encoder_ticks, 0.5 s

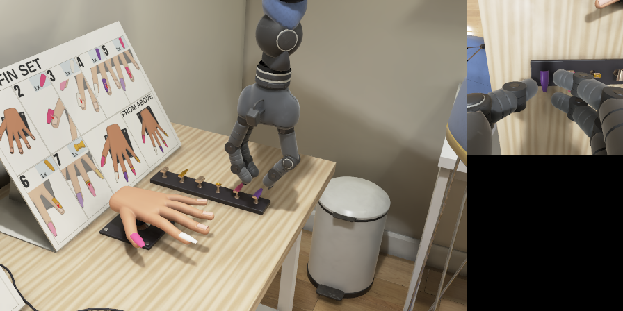R joints 121 24 -127 135 -54 1 -135, 540 -82 72, 6 3 -100, 84 -54 4, 16, tips 0 -20 177, 15 19 178, -15 19 178. Torso joints 615. Base. Camera 671 780 599, -8 -87 -49, -100 7 4
3430,2326,599,3584,1436,2062,515,16,0,-20,177,15,19,178,-15,19,178,615,0,0,2048

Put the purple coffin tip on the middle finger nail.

3421,2307,593,3569,1424,2083,504,17,0,-20,177,15,19,178,-15,19,178,615,0,0,2048
